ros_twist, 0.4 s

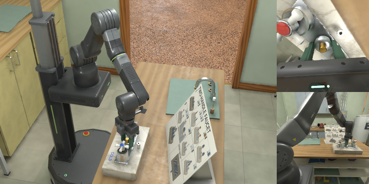R 421 -459 80, -1 -1 -100, 81 -59 0, 45. Base. Camera 710 -1483 1171, -18 77 -61, 98 22 0

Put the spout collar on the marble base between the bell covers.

twist: {linear: {x: 0.000, y: 0.000, z: -0.022}, angular: {x: 0.00, y: 0.00, z: 0.00}}
gripper: {position: 0.035}
cmd_vel: {linear: {x: 0.000, y: 0.000}, angular: {z: 0.000}}
